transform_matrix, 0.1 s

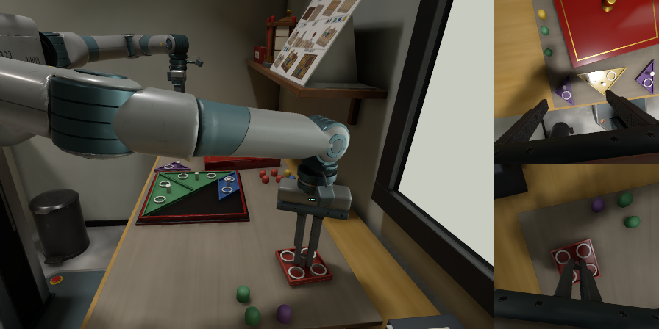R 784 -364 841, 0 0 -100, -94 34 0, 13. L 469 401 970, 0 0 -100, 0 -100 0, 128. Base. Camera 597 -801 1247, 12 91 -40, 99 -12 4
right matrix: -0.340 -0.941 -0.002 0.784 -0.941 0.340 -0.003 -0.364 0.004 0.001 -1.000 0.841; gripper: 0.013
left matrix: 1.000 0.001 -0.002 0.469 0.001 -1.000 0.001 0.401 -0.002 -0.001 -1.000 0.970; gripper: 0.128
base: 0.000 0.000 0.000

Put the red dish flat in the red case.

right matrix: -0.294 -0.956 -0.004 0.768 -0.956 0.294 0.000 -0.346 0.001 0.004 -1.000 0.875; gripper: 0.008
left matrix: 1.000 0.001 -0.002 0.469 0.001 -1.000 0.000 0.401 -0.002 0.000 -1.000 0.970
